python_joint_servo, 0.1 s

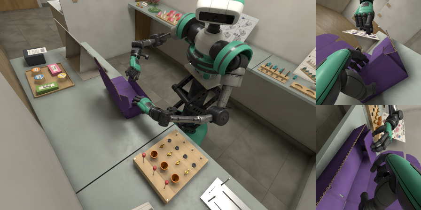R joints 37 48 -32 118 69 -55 -65, 519 -105 927, 66 9 -75, -8 100 5, 32, tips 15 14 110, 15 79 110, 6 43 74, -10 40 66, -22 39 59. L joints 28 27 -13 91 93 -71 -74, 526 107 876, 24 -51 -83, -9 84 -54, 53, tips 15 -26 123, 21 -95 124, 3 -94 125, -13 -86 121, -27 -82 110. Torso joints 236. Base. Camera 779 672 1574, -37 -57 -73, -89 45 11
right.servo_j([0.637, 0.840, -0.563, 2.056, 1.208, -0.953, -1.137])
right.gripper.move(0.032)
right.move_thumb(0.015, 0.014, 0.110)
right.move_index(0.015, 0.079, 0.110)
right.move_middle(0.006, 0.043, 0.074)
right.move_ring(-0.010, 0.040, 0.066)
right.move_little(-0.022, 0.039, 0.059)
left.servo_j([0.492, 0.479, -0.219, 1.596, 1.628, -1.238, -1.292])
left.gripper.move(0.053)
left.move_thumb(0.015, -0.026, 0.123)
left.move_index(0.021, -0.095, 0.124)
left.move_middle(0.003, -0.094, 0.125)
left.move_ring(-0.013, -0.086, 0.121)
left.move_little(-0.027, -0.082, 0.110)
torso.move(0.236)
base.move(0.000, 0.000, 0.000)

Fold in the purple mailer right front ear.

right.servo_j([0.472, 1.012, -0.412, 2.109, 1.423, -0.908, -1.284])
right.gripper.move(0.026)
right.move_thumb(0.015, 0.015, 0.110)
right.move_index(0.015, 0.078, 0.110)
right.move_middle(0.006, 0.043, 0.075)
right.move_ring(-0.010, 0.040, 0.067)
right.move_little(-0.021, 0.039, 0.059)
left.servo_j([0.495, 0.482, -0.235, 1.573, 1.603, -1.242, -1.293])
left.gripper.move(0.038)
left.move_thumb(0.015, -0.027, 0.124)
left.move_index(0.021, -0.084, 0.126)
left.move_middle(0.004, -0.082, 0.125)
left.move_ring(-0.013, -0.085, 0.121)
torso.move(0.237)
